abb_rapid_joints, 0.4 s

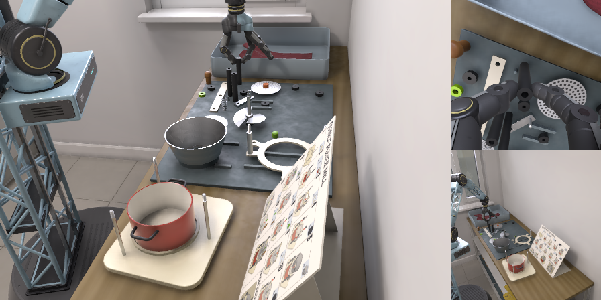R joints -34 40 -10 96 9 44 21, 687 319 118, 0 0 -100, 100 -1 0, 13, tips 0 -21 175, 30 118 162, 0 15 178, -30 118 163. Torso joints 485. Base. Camera 494 -1170 711, 6 83 -56, 99 -12 -7
MoveAbsJ [-34.0,40.4,-9.7,96.5,8.8,43.7,20.9], vmax, fine, tool0;
g_MoveTo 12.8;
Set_thumb [0.0,-20.7,175.4];
Set_index [30.3,117.9,162.4];
Set_middle [0.0,15.3,177.5];
Set_ring [-30.3,117.7,162.9];
Set_torso [484.8];
Set_base [0.0,0.0,0.0];

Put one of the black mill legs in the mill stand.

MoveAbsJ [-34.1,37.3,-10.1,96.2,8.1,47.0,21.2], vmax, fine, tool0;
g_MoveTo 0.0;
Set_thumb [0.0,-8.6,170.9];
Set_index [30.3,105.0,170.9];
Set_middle [0.0,-3.7,169.4];
Set_ring [-30.3,104.8,171.5];
Set_base [-0.1,0.0,0.0];
